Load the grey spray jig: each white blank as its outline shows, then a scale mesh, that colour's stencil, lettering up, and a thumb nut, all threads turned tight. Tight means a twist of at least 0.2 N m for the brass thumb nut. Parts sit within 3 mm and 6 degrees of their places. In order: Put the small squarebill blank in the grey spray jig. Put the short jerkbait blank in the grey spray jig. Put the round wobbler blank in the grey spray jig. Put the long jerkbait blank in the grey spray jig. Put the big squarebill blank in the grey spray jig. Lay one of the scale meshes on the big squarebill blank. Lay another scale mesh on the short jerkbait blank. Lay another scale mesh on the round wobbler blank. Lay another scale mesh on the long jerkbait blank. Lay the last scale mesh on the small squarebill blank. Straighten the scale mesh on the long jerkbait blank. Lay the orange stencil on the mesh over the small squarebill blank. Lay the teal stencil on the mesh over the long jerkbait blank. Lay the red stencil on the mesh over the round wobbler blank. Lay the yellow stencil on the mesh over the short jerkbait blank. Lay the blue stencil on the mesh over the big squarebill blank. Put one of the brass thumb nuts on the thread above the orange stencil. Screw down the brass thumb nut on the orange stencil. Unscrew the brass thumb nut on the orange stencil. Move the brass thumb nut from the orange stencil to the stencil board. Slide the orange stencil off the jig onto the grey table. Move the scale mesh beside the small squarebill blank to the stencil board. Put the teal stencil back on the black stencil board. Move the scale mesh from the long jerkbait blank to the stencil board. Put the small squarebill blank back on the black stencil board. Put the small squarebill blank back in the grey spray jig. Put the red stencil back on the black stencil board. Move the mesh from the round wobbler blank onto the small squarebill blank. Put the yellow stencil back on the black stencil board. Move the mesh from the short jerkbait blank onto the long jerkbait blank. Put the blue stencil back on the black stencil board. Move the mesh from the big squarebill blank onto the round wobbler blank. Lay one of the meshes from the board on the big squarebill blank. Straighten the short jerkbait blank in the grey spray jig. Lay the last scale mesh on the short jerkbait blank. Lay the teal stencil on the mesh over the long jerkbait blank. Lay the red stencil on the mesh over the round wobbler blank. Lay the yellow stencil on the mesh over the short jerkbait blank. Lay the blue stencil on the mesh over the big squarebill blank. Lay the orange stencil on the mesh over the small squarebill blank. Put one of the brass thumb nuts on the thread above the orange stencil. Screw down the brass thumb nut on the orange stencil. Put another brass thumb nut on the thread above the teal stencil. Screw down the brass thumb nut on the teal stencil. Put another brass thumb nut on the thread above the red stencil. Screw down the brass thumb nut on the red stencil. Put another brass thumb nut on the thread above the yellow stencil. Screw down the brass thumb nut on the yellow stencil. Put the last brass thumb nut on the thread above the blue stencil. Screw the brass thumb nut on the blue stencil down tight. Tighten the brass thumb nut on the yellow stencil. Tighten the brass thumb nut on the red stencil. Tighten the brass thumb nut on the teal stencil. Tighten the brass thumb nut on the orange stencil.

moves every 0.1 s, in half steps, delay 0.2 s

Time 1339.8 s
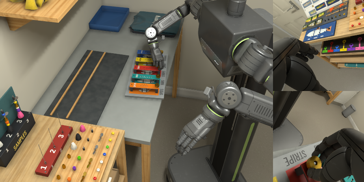C542 R527771600500600500537500407017t512525604i520555605m504553605r492534552l483533547e577690636 L537693400500600500591500543081t513510603i518411604m503410605r489410602l476412586e630668393

hold
Rm501488495r500500498l500501498
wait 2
R503500500500508500500r500501498l500501499
R503500500500518500500
R503500500500528500500
